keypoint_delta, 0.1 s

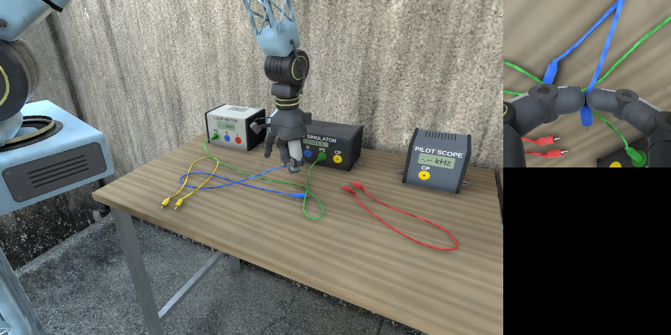R 84 417 791, 2 100 1, -26 0 97, 1, tips 0 -15 158, 30 108 169, 0 9 160, -30 108 170. Camera 489, -2 46 89, 100 5 0

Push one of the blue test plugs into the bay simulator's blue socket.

R506501521508500508501501495t500503499m500495498r500500500
